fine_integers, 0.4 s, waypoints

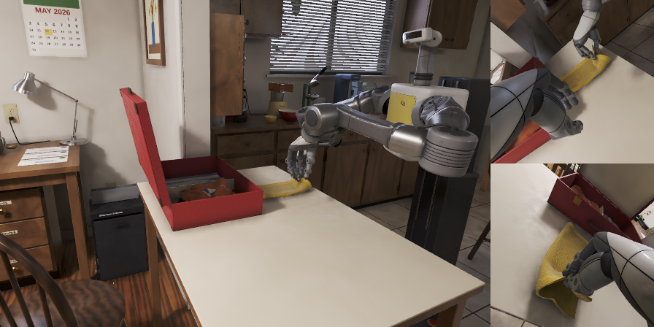R 510 -2 52, 2 1 -100, 92 39 2, 0, tips 17 39 134, 25 54 136, 6 54 135, -11 52 132. L 542 248 158, -2 7 -100, -39 92 7, 30, tips 15 -27 134, 25 -74 135, 6 -74 135, -12 -74 132. Base. Camera 749 1310 522, -1 -95 -30, -100 0 3
50980,-218,5204,17292,26092,260,0,1669,3946,13442,2543,5403,13565,574,5440,13525,-1132,5162,13168,54211,24780,15810,6166,-30675,-1114,3045,1476,-2739,13399,2476,-7389,13539,611,-7419,13545,-1161,-7402,13168,0,0,0

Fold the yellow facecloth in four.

50005,-554,3638,17150,25883,882,0,2069,7243,11936,1977,3401,12670,583,4538,13071,-1133,5159,13167,54207,24773,15809,6166,-30677,-1119,3034,1502,-2671,13434,2471,-7374,13536,604,-7495,13534,-1157,-7373,13161,14,8,2
